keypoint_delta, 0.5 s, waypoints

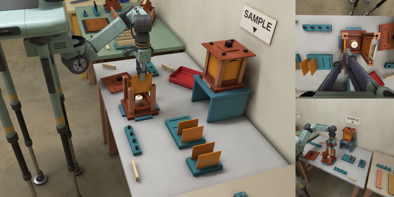R -15 636 1034, 0 100 0, -30 0 95, 2. Base. Camera 859, 1 59 81, 100 -2 0

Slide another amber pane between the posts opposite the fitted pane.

R500584500499500505502500496 B500500500
